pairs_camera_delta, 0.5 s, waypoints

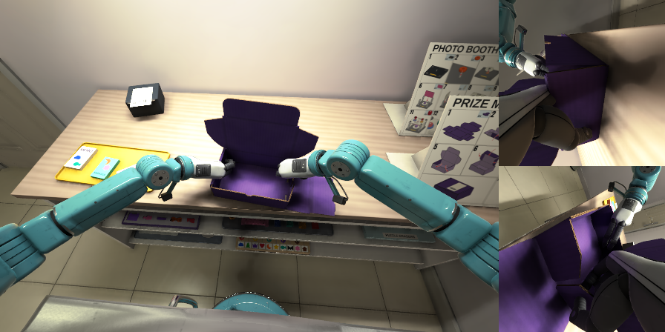R 127 27 642, 11 17 98, -99 -8 13, 0, tips 17 36 107, 20 50 108, 6 45 61. L -93 -7 666, 14 -24 96, -99 -11 12, 3, tips 16 -47 122, 21 -65 124, 4 -66 124. Base. Head 5 54. Camera 564, 0 -59 -81

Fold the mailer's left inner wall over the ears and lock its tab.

R: position x=+2 y=+6 z=+9 rotation rx=-0.9 ry=+0.1 rz=+0.0 thumb thumb_x=+4 thumb_y=+23 thumb_z=-15 index index_x=+4 index_y=-19 index_z=-16 middle middle_x=+0 middle_y=-1 middle_z=+2 | L: position x=+0 y=+1 z=+1 rotation rx=-3.9 ry=+3.5 rz=+1.7 grip=-3 thumb thumb_x=+4 thumb_y=-32 thumb_z=-19 index index_x=-1 index_y=+16 index_z=-6 middle middle_x=+0 middle_y=+9 middle_z=-4 | base forward=+0 left=+1 turn_left=+0.0 | head pan=-0.1 tilt=+0.0
